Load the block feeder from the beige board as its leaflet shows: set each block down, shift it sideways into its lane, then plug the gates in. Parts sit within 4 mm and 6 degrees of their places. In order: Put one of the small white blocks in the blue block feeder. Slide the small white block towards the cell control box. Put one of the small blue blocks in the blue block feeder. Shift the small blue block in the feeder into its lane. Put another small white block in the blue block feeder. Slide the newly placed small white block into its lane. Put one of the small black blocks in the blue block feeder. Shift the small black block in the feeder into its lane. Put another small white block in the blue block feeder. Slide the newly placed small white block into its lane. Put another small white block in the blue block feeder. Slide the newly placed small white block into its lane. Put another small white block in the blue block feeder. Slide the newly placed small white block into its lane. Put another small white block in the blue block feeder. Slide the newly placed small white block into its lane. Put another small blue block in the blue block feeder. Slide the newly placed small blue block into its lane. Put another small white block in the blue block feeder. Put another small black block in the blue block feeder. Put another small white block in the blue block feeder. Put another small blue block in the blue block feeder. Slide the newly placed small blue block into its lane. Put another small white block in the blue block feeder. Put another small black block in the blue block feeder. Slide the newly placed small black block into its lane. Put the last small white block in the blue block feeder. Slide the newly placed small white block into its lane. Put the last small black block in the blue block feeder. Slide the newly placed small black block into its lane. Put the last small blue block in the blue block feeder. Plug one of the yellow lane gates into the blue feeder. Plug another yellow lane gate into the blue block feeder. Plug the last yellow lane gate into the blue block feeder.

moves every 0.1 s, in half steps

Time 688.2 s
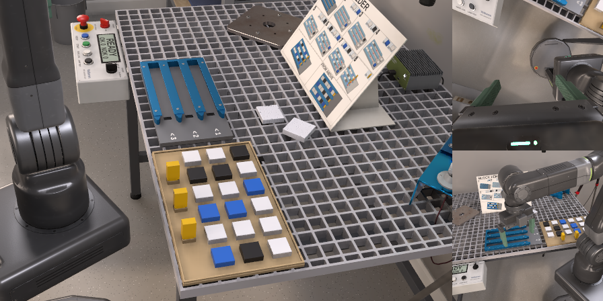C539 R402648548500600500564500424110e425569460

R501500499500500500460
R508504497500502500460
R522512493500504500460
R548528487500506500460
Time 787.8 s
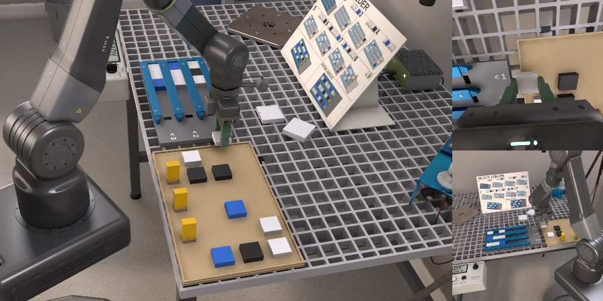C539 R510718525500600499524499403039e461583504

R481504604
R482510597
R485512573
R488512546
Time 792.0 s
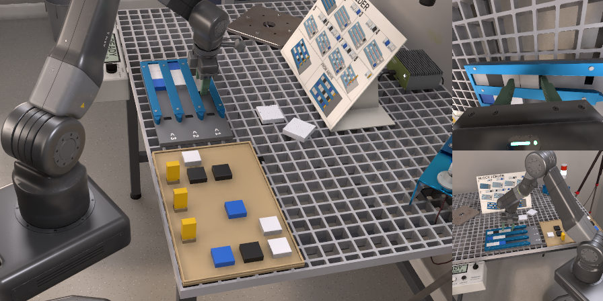C539 R496719586494597524523524406052e456594528

R503470452491500498500
R501474422490500496500
R501486401491500498500
R499498391491500498500
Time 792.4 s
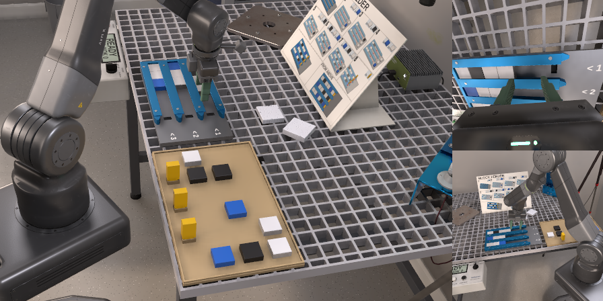C539 R497715572496598518523518404052e454588519

R499504385491500498500
R498502384491500498500
R498502384491500498500
R496504386491500498500
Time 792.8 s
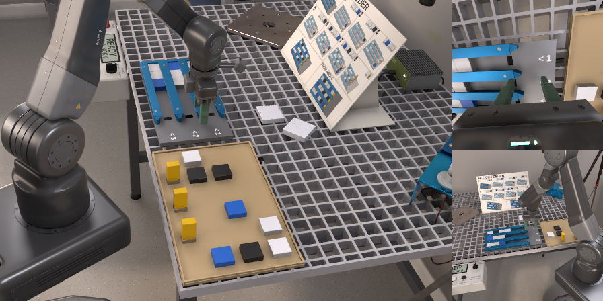C539 R496716544498599511524512404052e453582509

R496504386491500498500
R499504385490500499500
R499504385490500499500
R499504385491500498500
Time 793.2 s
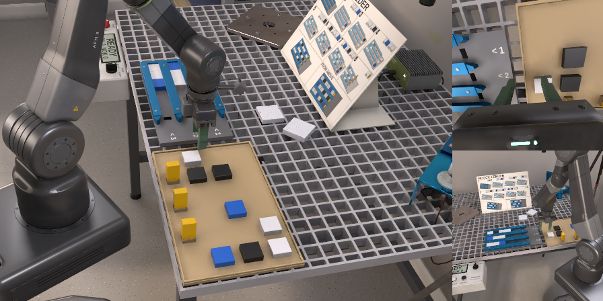C539 R496717519499600505524506403052e453579499

R496504388491500498500
R498502395491500498500
R499502421
R499502448496500499500
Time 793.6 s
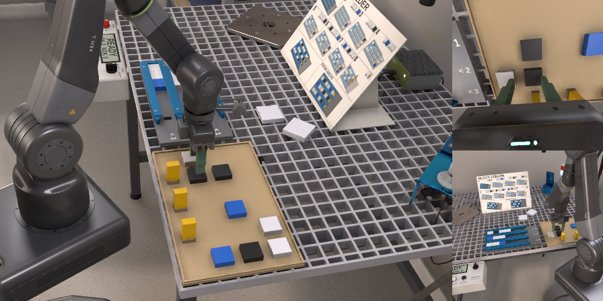C539 R496717501500600502524502403052e454577491

R499500475
hold
R500500500
hold
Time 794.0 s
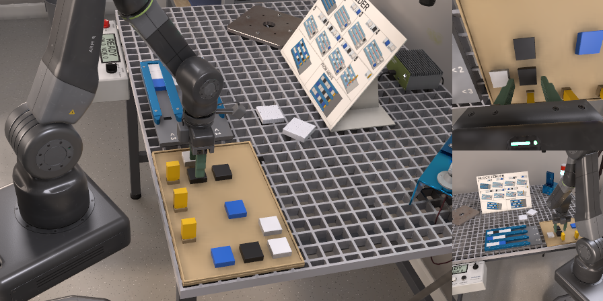C539 R496718498500600500524500403052e454577490

hold
hold
hold
R499500501
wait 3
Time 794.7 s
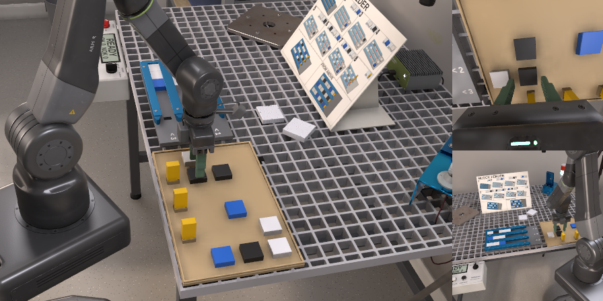C539 R496718498500600500524500403052e454577490

R499512499
R500524497
R500528497
R499526499
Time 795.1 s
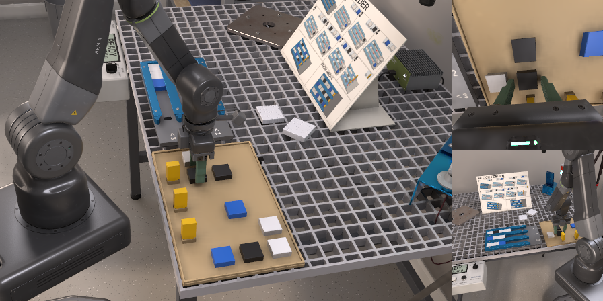C539 R496723498500600500524500403052e459579493

R497518500
R500510500
R500504500
hold
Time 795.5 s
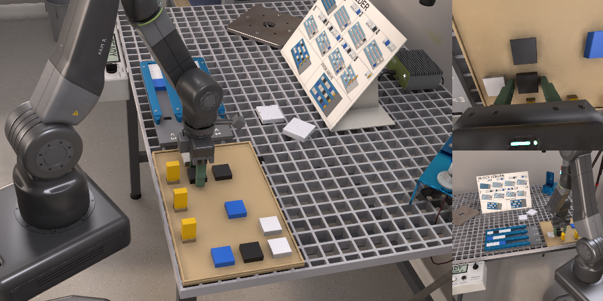C539 R496725498500600500524500403052e461580494

hold
R499498499499500499460
R499498499500500500460
R499500499500500500460
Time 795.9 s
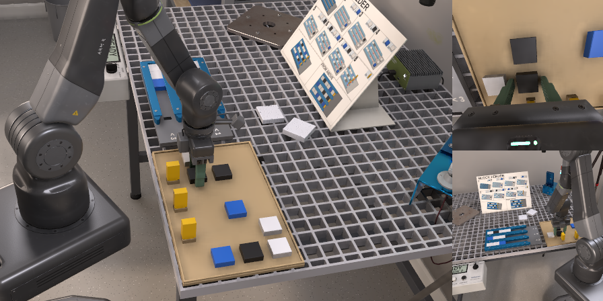C539 R496725498500600500524500403052e461580494

R500500500
R497500500500500500490
R497500500500500500490
R499496499500500500490
R500484500
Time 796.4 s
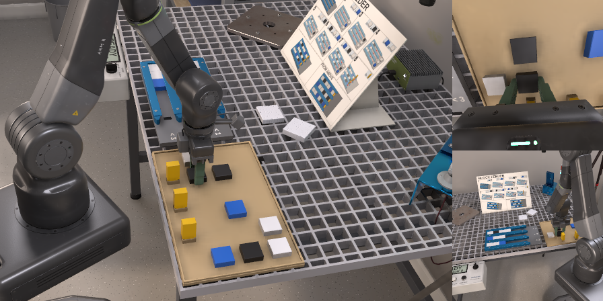C539 R496725498500600500524500403039e461580494

R499470504
R495466526
R495472553
R495484582
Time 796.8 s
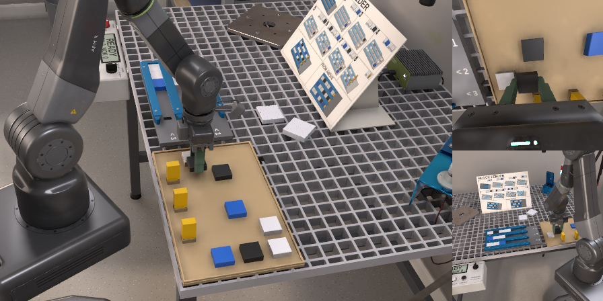C539 R495718504500600500524500403039e454577493

R493494602
R492500612
R492502612
R491506608
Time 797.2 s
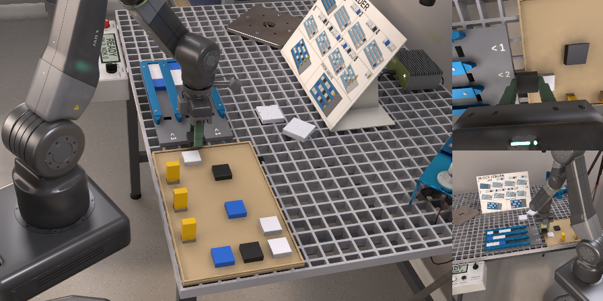C539 R494718524500600499524499403039e452580504

R487508600
R488512576
R491512549
R494506522
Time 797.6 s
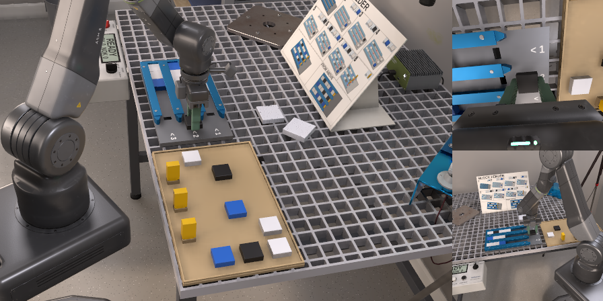C539 R492720543500600499524499403039e452584513

hold
R500498497
hold
hold
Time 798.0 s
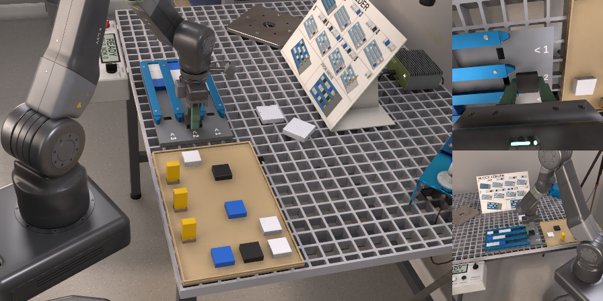C539 R492721545500600500524500403039e452584514

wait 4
R497506497
R497512497
R499512499
R500506500500500500513
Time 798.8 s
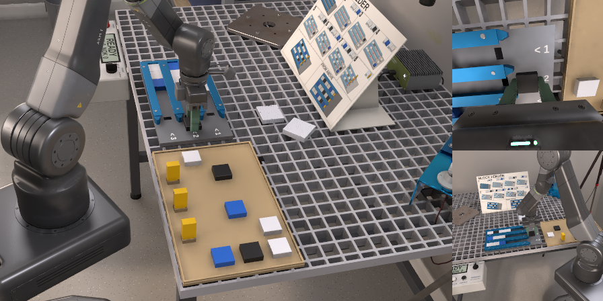C539 R492723544500600500524500403039e453585515

hold
hold
hold
R500500500
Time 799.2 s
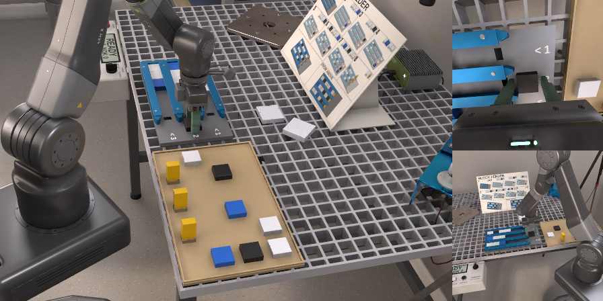C539 R492723545500600500524500403052e453585516

R496498510503500500500
R493496523507500501500
R487494547516500504500
R482492567522500506500
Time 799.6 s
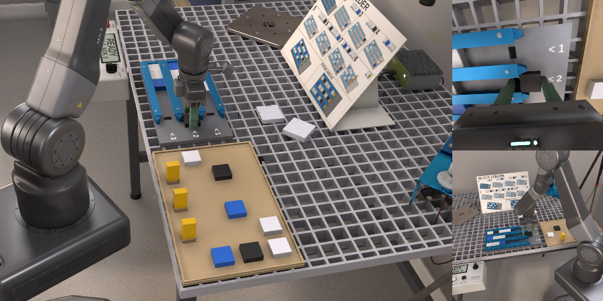C539 R490722552498600508523508403052e452586516

R479490579524500506500
R478490580524500506500
R479492576520500505500
R481494572514500502500
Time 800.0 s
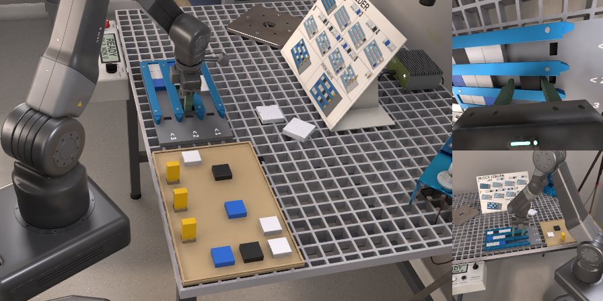C539 R485721570495597523523523405052e451587519

R481496572
R480498569
R487498550501500501500
R493498529
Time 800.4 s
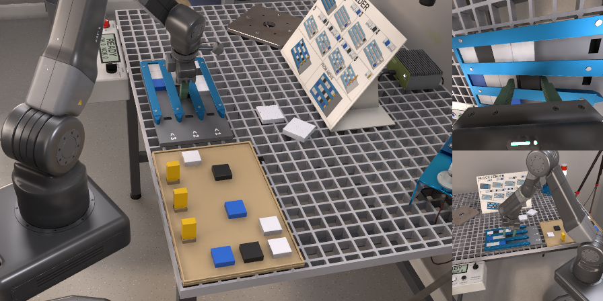C539 R482721583494597524523525406052e448590525

R498498511
hold
hold
hold
R500486492499500499500
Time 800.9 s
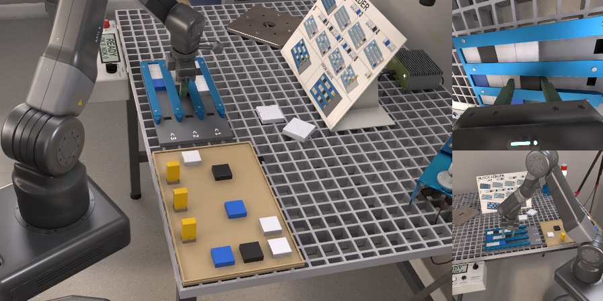C539 R482721584494597525523525406052e448590526

R503476481496500499500
R507472457491500498500
R510476430489500498500
R512484410489500498500
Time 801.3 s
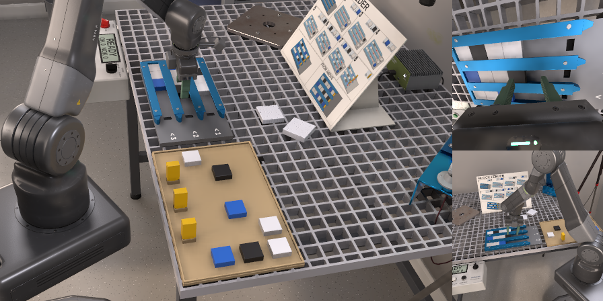C539 R484715573496598518523519405052e447586520

R515496397489500498500
R515502392491500498500
R513504390491500498500
R513504390490500496500
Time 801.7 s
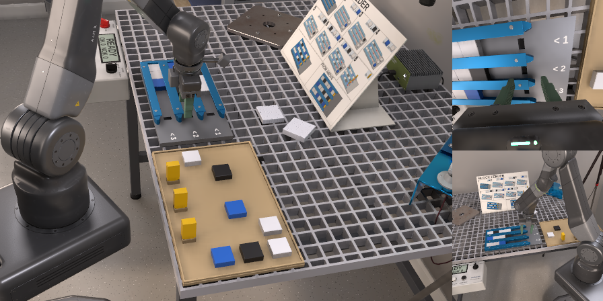C539 R487716550497599512523512403052e448581510

R515504392489500498500
R514504393489500498500
R514504393490500496500
R514504396491500498500
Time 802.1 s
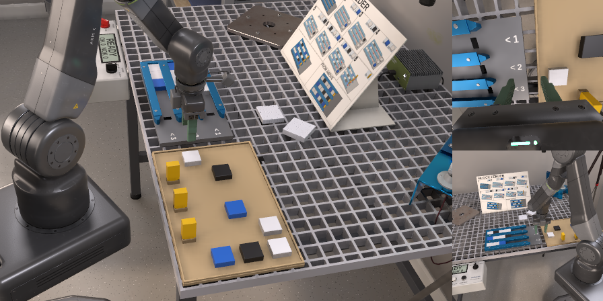C539 R490717529499600505524505403052e449579502

R513504403491500498500
R509504427491500498500
R506502454
R503500479
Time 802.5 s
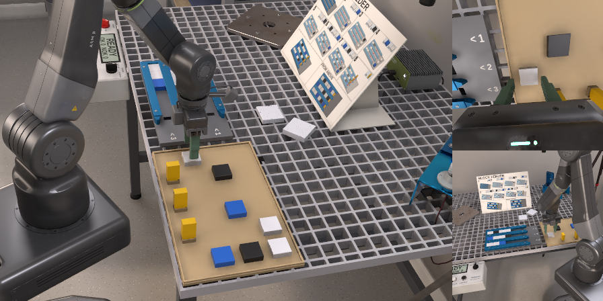C539 R492718513500600500524500403052e451577497

hold
hold
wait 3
R500500500
hold
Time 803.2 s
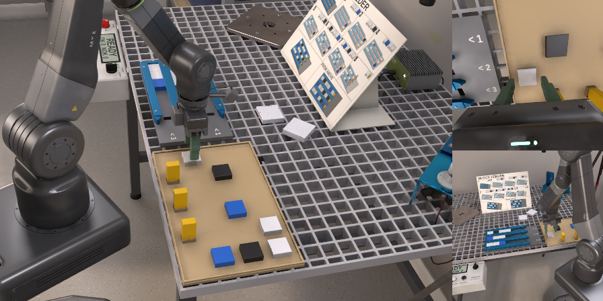C539 R492718513500600500524500403052e451577497

hold
hold
R499512501
R499524501
R500530500
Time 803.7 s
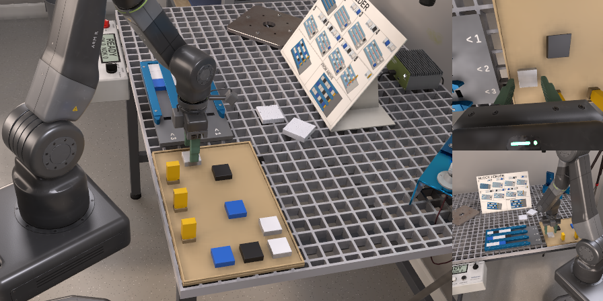C539 R492719513500600500524500403052e454579499

R499528499
R499520499
R499510499
hold
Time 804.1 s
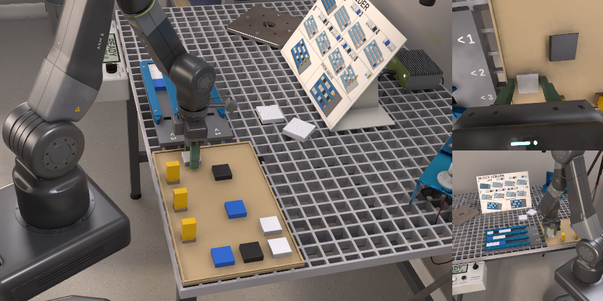C539 R492725513500600500524500403052e457581502

hold
R499498499500500500460
R499498499500500500460
R499500499500500500460
hold
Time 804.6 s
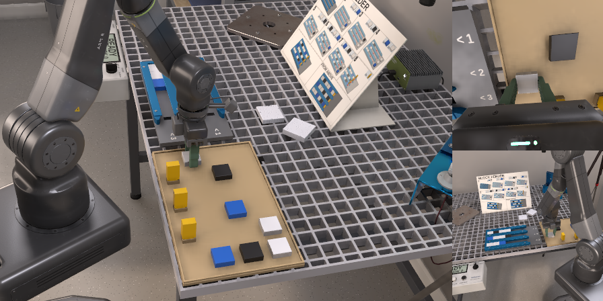C539 R492725513500600500524500403039e457581502

R499500499500500500460
hold
R500496500
R500484500
R497472503
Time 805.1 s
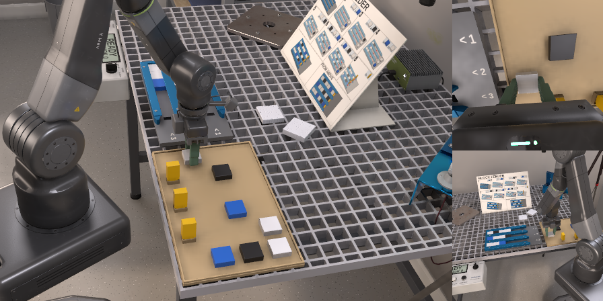C539 R492723513500600500524500403039e456580501

R487468518
R476472538
R462482563
R450494582
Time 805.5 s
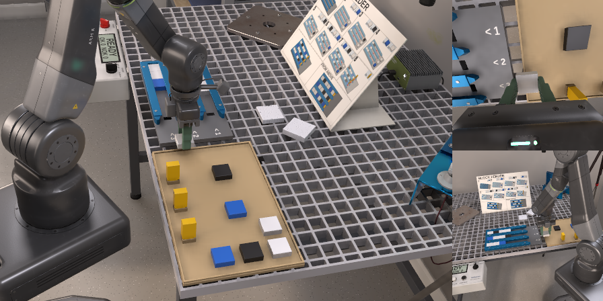C539 R486718523500600500524500403039e449578501

R449504589
R457510585
R472512566
R485512540
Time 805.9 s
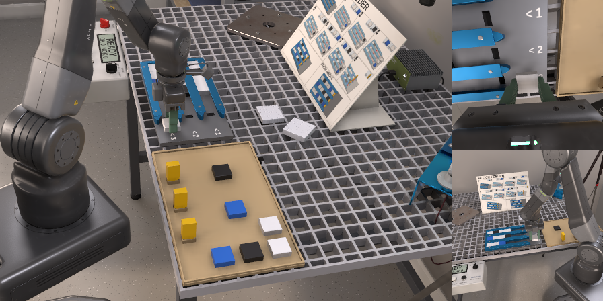C539 R478720539500600499524499403039e444580510

R494506519
hold
hold
hold
hold
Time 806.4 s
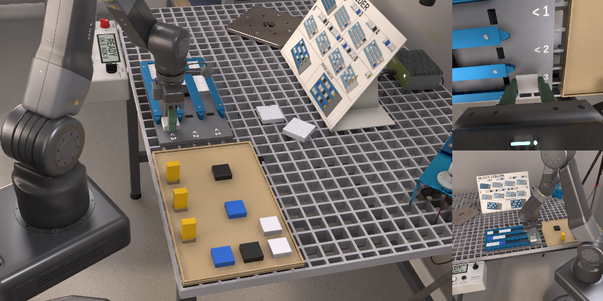C539 R478721541500600500524500403039e444581512

R500508500
R500514500
R500512500
R500506497500500500513
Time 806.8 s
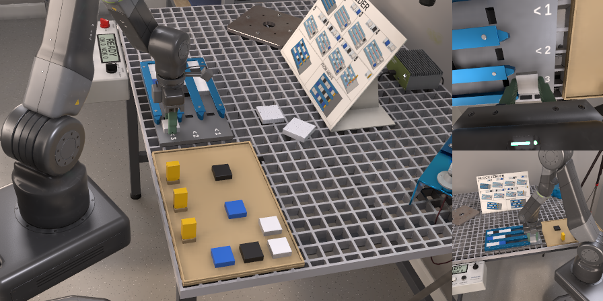C539 R478723541500600500524500403039e445582514

hold
hold
R499500499
R499500501
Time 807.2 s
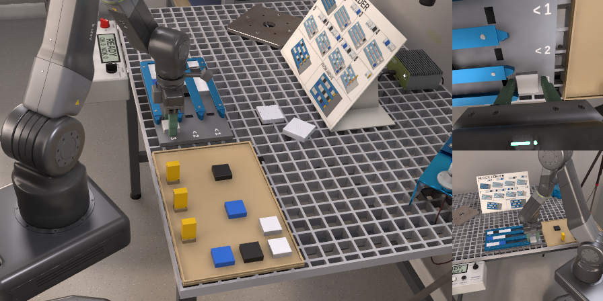C539 R478723541500600500524500403052e445582514

R496498510503500500500
R493496523507500501500
R487494547516500504500
R483492569522500506500
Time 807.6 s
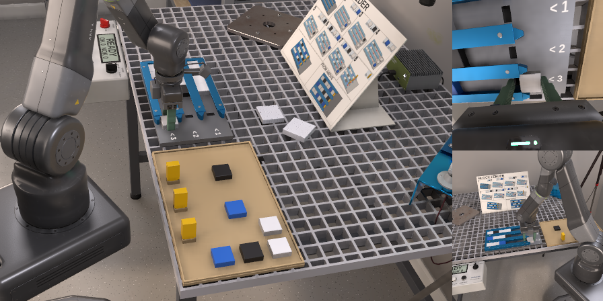C539 R476723549498600508524508403052e444582514

R479492579524500506500
R480490582524500506500
R481492577520500505500
R482494570513500504500
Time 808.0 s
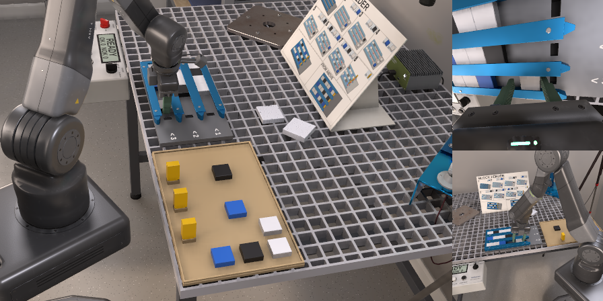C539 R472721566495597523523523406052e443584517

R482496570
R480498569
R485498552503500500500
R491498530
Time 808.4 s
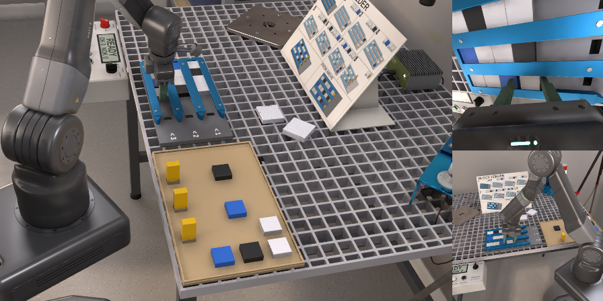C539 R468721580494597525523525406052e441586523

R496498510
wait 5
R500498497
hold
hold
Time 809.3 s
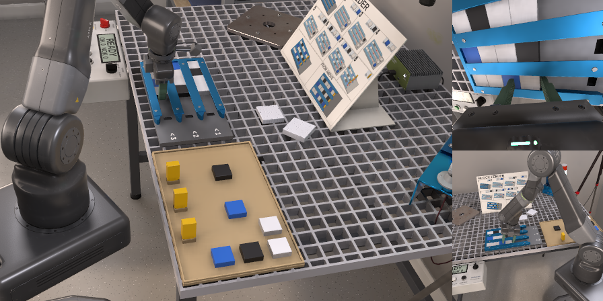C539 R468721580494597525523526406052e440587524

R502486491497500500500
R505474480493500499500
R515470457491500498500
R525474434491500498500
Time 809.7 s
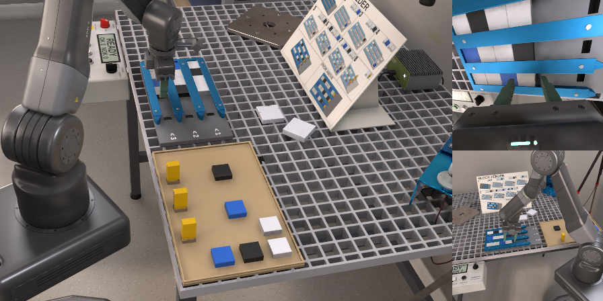C539 R469717578495597522523522405052e440584520

R536484416493500499500
R544496405493500499500
R545502400494500497500
R545502400494500497500
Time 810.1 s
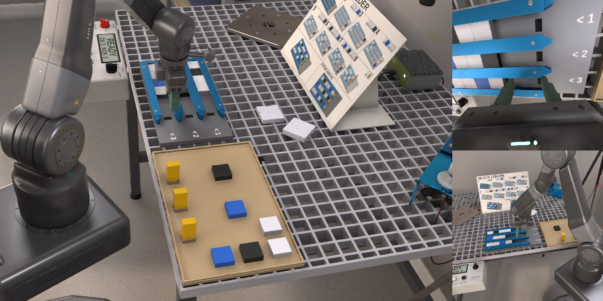C539 R479715556496599516523517404052e444580510

R545502400493500499500
R545502400493500499500
R545502400494500497500
R545502400494500497500
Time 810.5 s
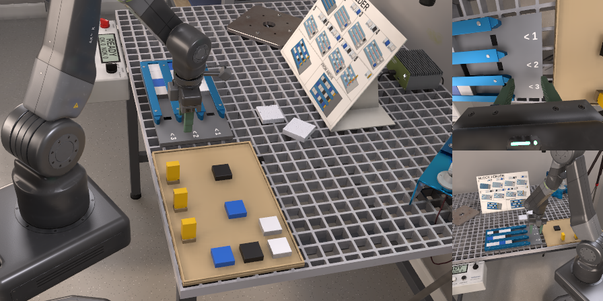C539 R487716538497599513523513404052e449578502

R545502400494500497500
R545502400493500499500
R547502402493500499500
R547504402494500497500
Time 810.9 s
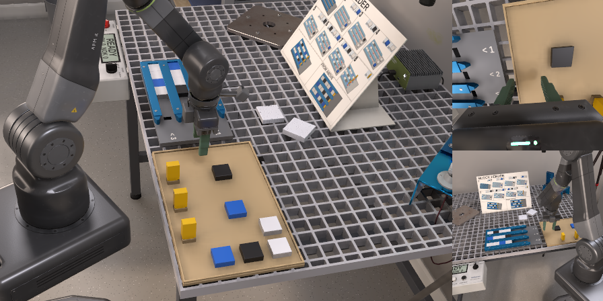C539 R498716514497600509524509403052e455578494

R545504400493500496500
R545502400491500498500
R545502400493500499500
R547502402494500497500
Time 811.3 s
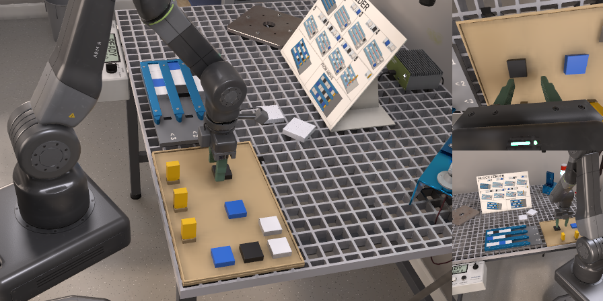C539 R508717492498600505524505403052e462579486

R545502403493500496500
R541502410491500498500
R531502433
R522500458
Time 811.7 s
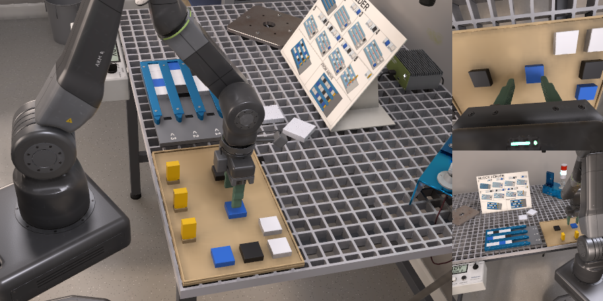C539 R516717474499600501524501403052e468580479

R510500480
hold
R500498500499500499500
hold
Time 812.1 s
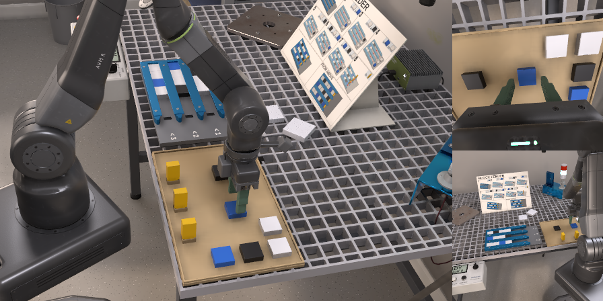C539 R518717471500600500524500403052e469581478

R497502500
R496512502
R497524503
R499528501
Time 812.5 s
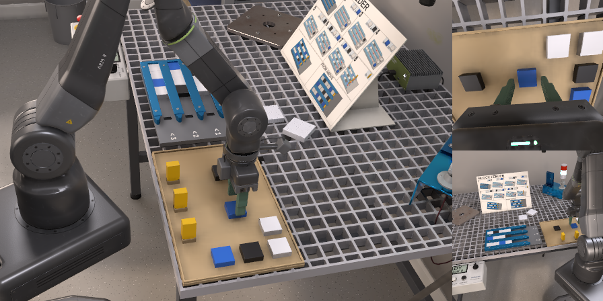C539 R518720471500600500524500403052e471582478

R499528501
R497520500
R497510500
R499502499
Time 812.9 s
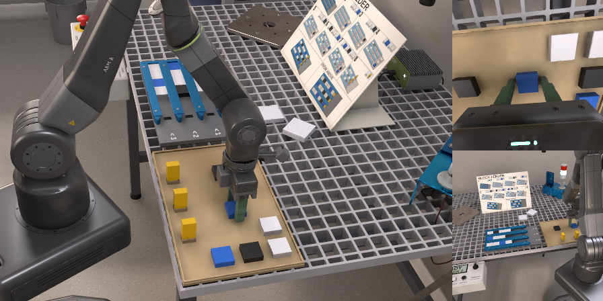C539 R518725471500600500524500403052e475584479

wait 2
R499498501500500500460
R499498501500500500460
R497498500500500500460
hold
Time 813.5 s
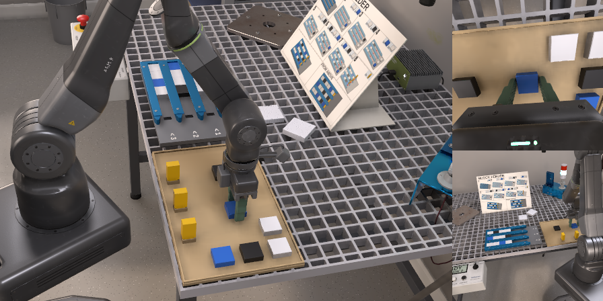C539 R518725471500600500524500403046e475584479

R497500500500500500461
hold
R499498501
R499486501
R497472503
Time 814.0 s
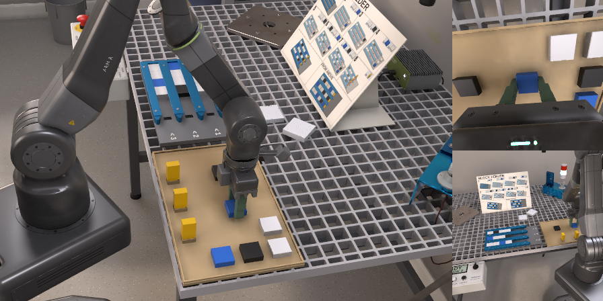C539 R518724471500600500524500403039e474584479

R494466522
R492470544
R488482573
R484492594
